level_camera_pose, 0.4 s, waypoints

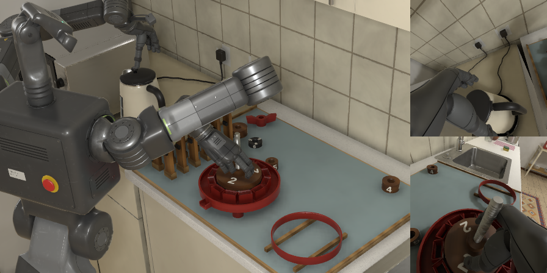R 20 1080 1542, 31 92 24, 65 -2 -76, 66, tips 15 6 124, 24 87 126, 6 88 126, -10 40 62, -22 40 55. L -239 898 1897, 0 100 0, -45 0 -89, 96, tips 15 12 123, 21 -106 124, 4 -106 125, -13 -107 122, -28 -104 102. Base. Camera 1186, -4 53 84, 100 7 0
R505770635531592524565498424066t500500500i500500500m500500500r500500500l500500500 L440725724500600500455500411096t500500500i500500500m500500500r500500500l500500500 B500500500

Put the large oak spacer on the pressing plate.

R505766636531592524565498424068t500499500i500501500m500501500r500500503l501499505
